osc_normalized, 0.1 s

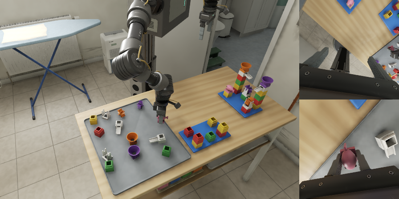R 282 -419 56, 0 0 -100, 43 -90 0, 37. L 316 -12 412, 0 0 -100, 0 -100 0, 110. Base. Camera 656 -1144 953, -39 62 -68, 85 53 1

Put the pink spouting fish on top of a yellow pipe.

[0.114, 0.068, 0.037, 0.002, -0.002, -0.287, 0.48, 0.000, 0.000, 0.000, 0.000, 0.000, 0.000, -1.00, 0.000, 0.000, 0.000]
